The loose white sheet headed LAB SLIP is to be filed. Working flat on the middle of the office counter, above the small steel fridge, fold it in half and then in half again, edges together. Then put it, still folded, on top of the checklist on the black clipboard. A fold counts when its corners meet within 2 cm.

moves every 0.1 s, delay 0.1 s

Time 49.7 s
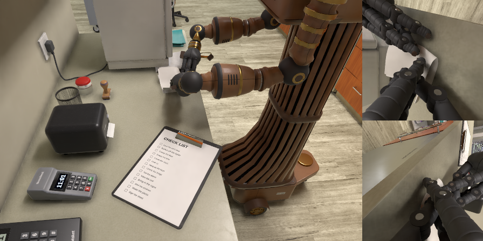C543 R504666486478558421482418445000t500528639i523509656m500539657r477509655e601619538 L493663468480561577525579444000t500476638i523496655m500467657r477491655e590620430

R501496500500501500500 L500508499m500516499
R501489501500502500500 L500503500i500495501m500518499
R500480507503503499500 Lt500488492i500500499
R499473515507504497500r500500501 Lt500486490i500499499m500519499
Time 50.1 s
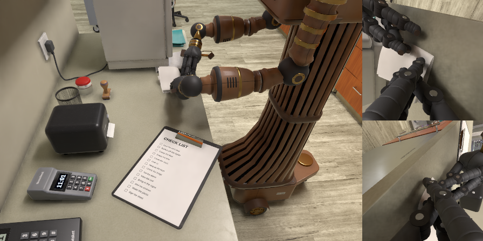C543 R504662487476559423480419444000t500528639i523509656m500539657r477505654e603618538 L493665467480561577525579444000t500475639i523495655m500465657r477490656e589620430

R497477518510507496500r500503501 Lt500488492i500498499
R493487519510512496500r500504501 Li500490501r500502500
R493501514508512497500 Li500489500
R496513506505508498500t500509493m500478499 L501501500t500491493i500488500
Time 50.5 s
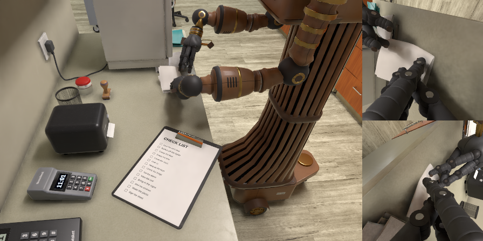C543 R502656495470570436467429438000t500528639i523509656m500539657r477508655e605618536 L493665467480561576525579444000t500474639i523493656m500463657r477490656e589620430

R499518501502504499500m500479498 Lt500490493i500493499m500522499
R500517500m500478499 Li500499500r500503499
R500514500 Lt500490493i500500501
R500511500 Lm500522499r500504498
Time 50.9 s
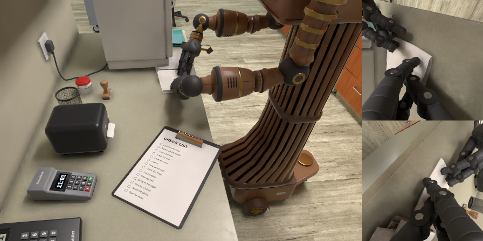C543 R501664496468572438464430438000t500528639i523509656m500538657r477509656e605617536 L493666467480561576525579443000t500474640i523487655m500463657r477489656e590620430

R500502500 L500494500t500492494i500503500m500521499
R500490500t500510492 L500485500i500504500
R500480500500499500500 L500475500t500492494
R499475499499497501500 L500469500t500491493r500499501
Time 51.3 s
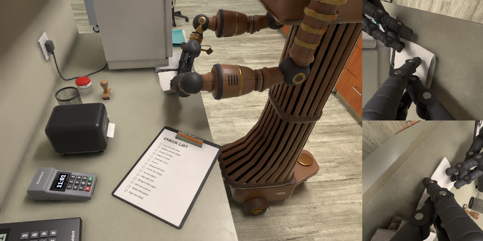C543 R501659496469572438465430438000t500528639i523509656m500538657r477510656e605617535 L493658467480562576525578443000t500474640i523490656m500463657r477493654e590620430

R499480499499497501500t500510493 L507466494
R499491500t500510492 L518466484t500491494r500498501
Rt500509493 L519475483t500491493
Rt500508494m500478499 L510489491t500491493m500520499
